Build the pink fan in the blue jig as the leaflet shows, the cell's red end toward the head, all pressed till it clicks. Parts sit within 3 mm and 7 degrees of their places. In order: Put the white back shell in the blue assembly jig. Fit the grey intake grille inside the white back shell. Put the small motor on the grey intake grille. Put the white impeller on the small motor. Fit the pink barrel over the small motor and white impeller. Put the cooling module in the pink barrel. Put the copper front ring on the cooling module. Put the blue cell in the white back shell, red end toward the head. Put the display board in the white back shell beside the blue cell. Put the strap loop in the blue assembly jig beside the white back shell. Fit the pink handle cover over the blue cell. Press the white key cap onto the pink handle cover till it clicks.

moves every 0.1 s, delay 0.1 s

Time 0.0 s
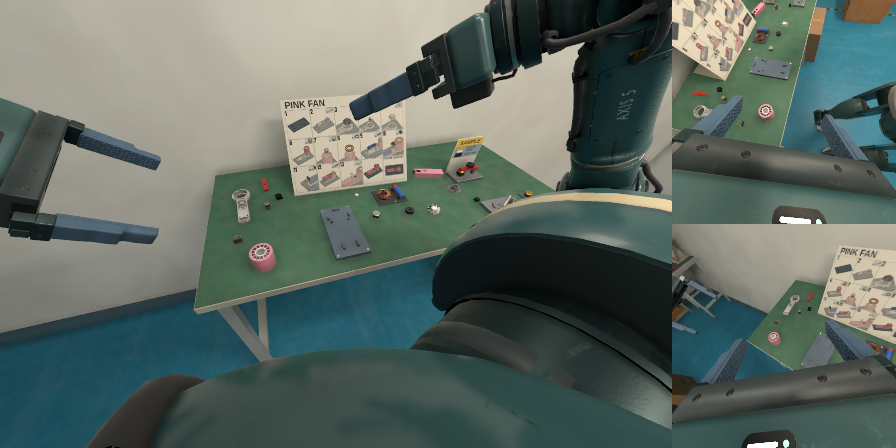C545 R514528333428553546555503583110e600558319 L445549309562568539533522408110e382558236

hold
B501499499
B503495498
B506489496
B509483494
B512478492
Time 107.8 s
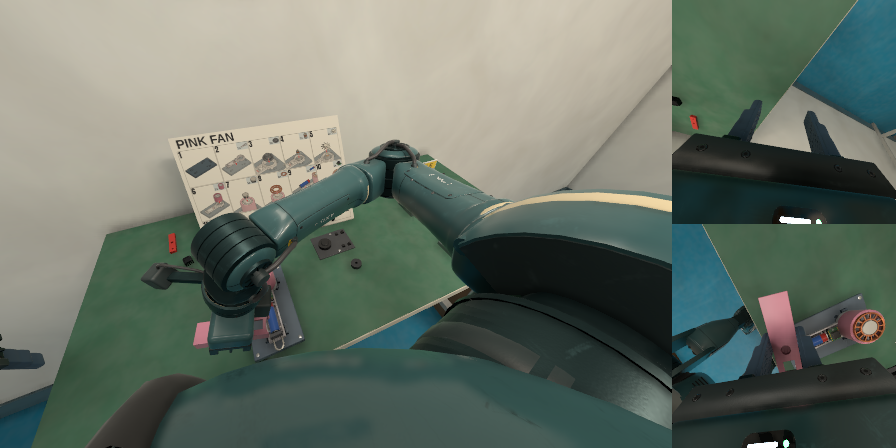C545 R460601287471596496471495596033e527559342 L379604272477594523425498434060e374548186

R504502507500469498500
R506503509500469498500
R507503510501469498500
R508503510501468498500
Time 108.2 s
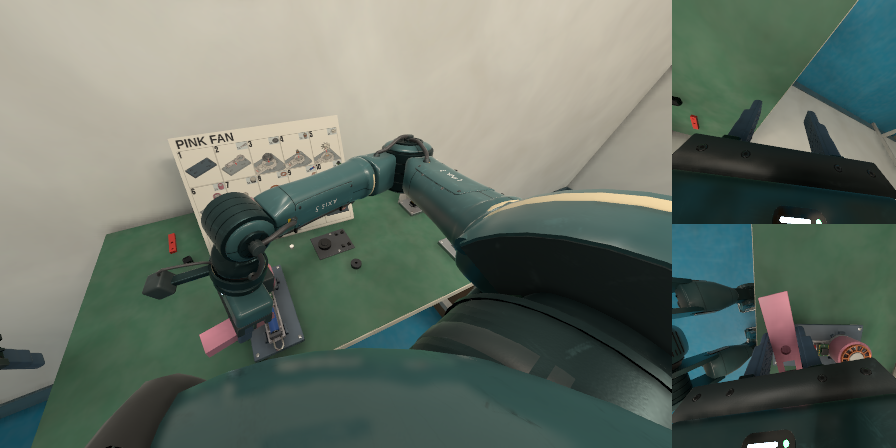C545 R461602289477596485436496577033e532558343 L379604272477594523425498434060e374548186

R508502511502468497500
R508502511502468497500
R507503511502468498500
R507503511502468499500
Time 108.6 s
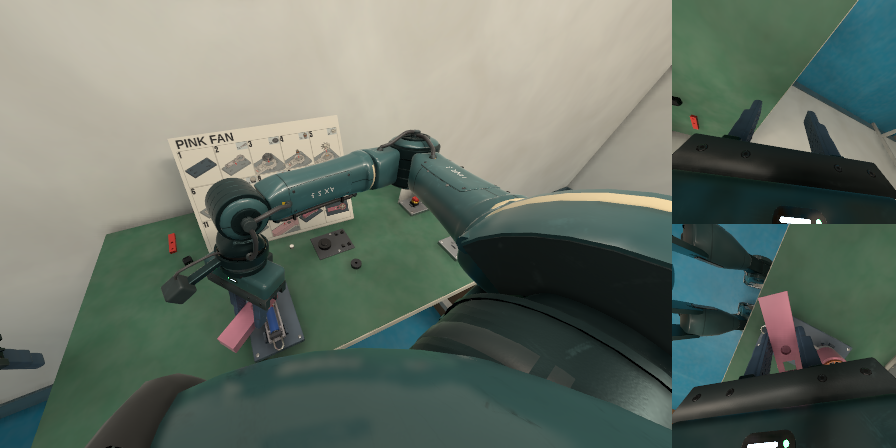C545 R465603294490597479406498535033e535556343 L379604272477594523425498434060e374548186

R507503512503469499500
R508502512503469499500
R508502512503468499500
R507504512503469499500
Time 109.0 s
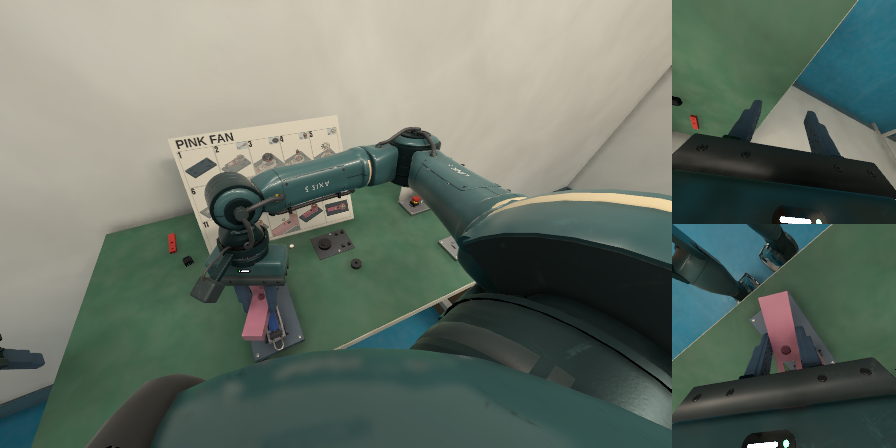C545 R468604299500598480400499495033e534555344 L379604272477594523425498434060e374548186

R505512510502475499500
R504520507502482500500
R502522504501490500500
R501519501
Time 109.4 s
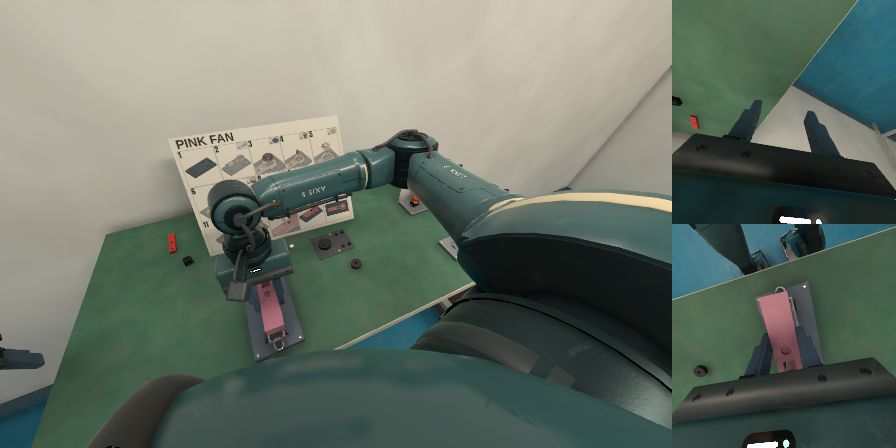C545 R470611302507598484407500462033e534557343 L379604272477594523425498434060e374548186

R500511500
R500504500
hold
hold
hold
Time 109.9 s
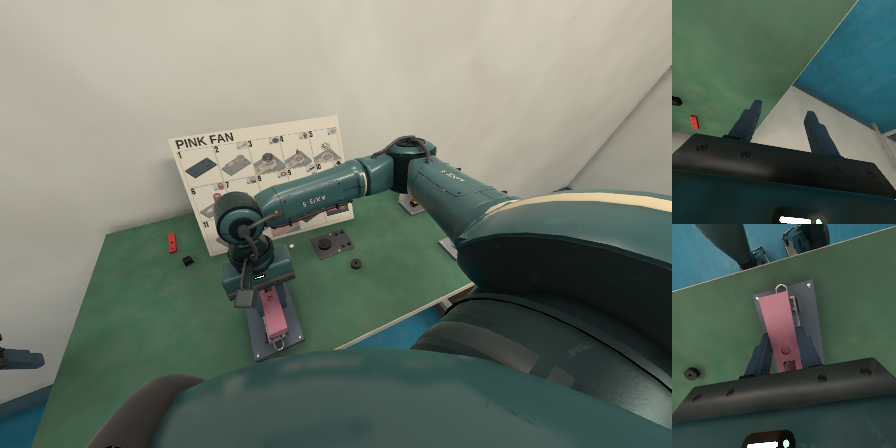C545 R470614302507598484407500462033e534558343 L379604272477594523425498434060e374548186

R499500500500499500500
R497500500
R495501501
R495501501500499500500
R495501501
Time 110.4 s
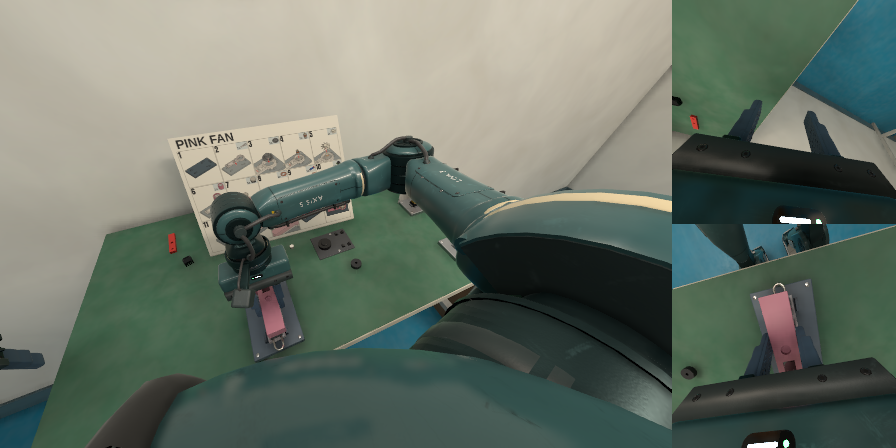C545 R468614303507598484408500461033e532559343 L379604272477594523425498434060e374548186

R496502500
R498503500
R499505500
R500505500
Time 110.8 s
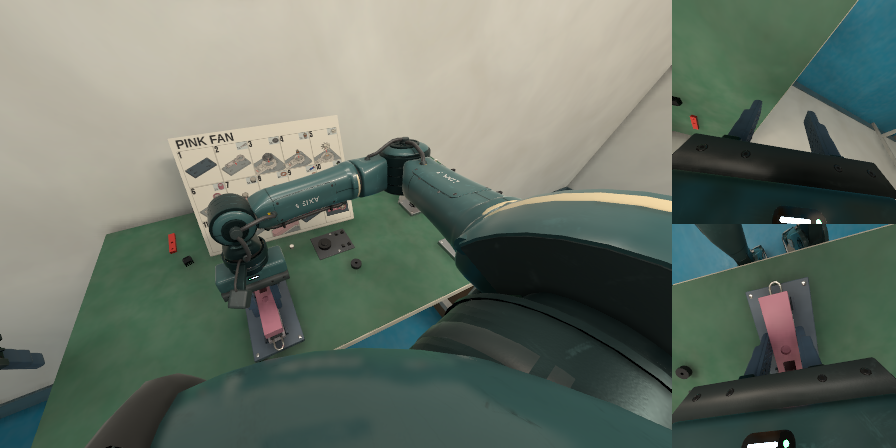C545 R467615303507598484408500460033e531559342 L379604272477594523425498434060e374548186

R500505500
R500505500
R500505500
R500505500
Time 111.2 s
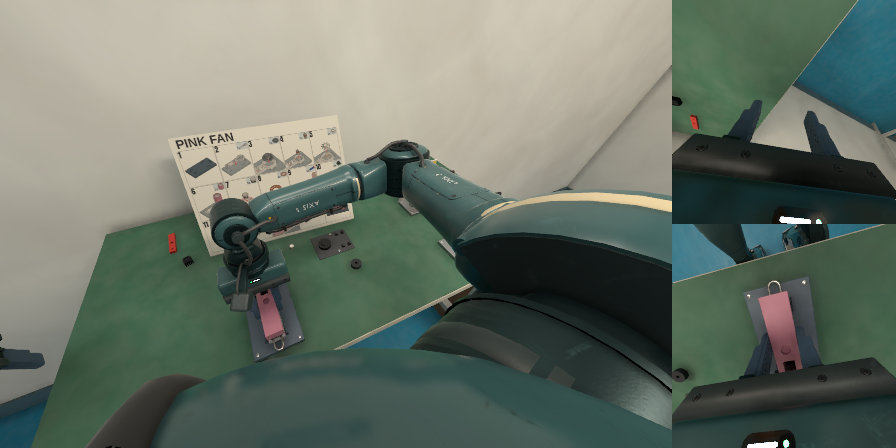C545 R467617303507598484408500460033e531560342 L379604272477594523425498434060e374548186

R500505500
R500505501
R500505501
R500505501
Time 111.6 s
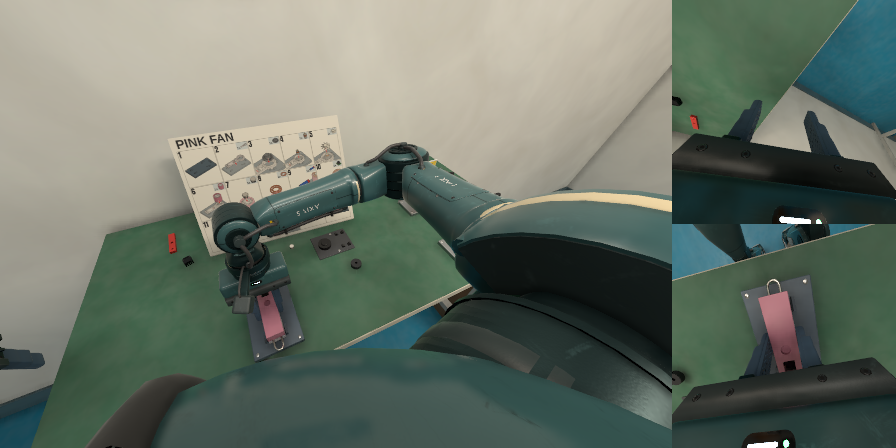C545 R467619303507598484408500460033e532561342 L379604272477594523425498434060e374548186

R500505500
R500505500
R500505500
R500508500
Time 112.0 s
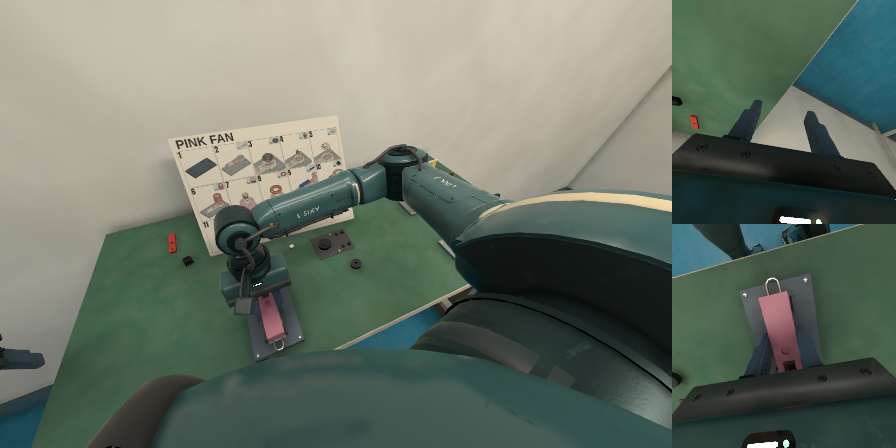C545 R467621303507598484408500461033e531562342 L379604272477594523425498434060e374548186

R500510500
R500500500
hold
hold
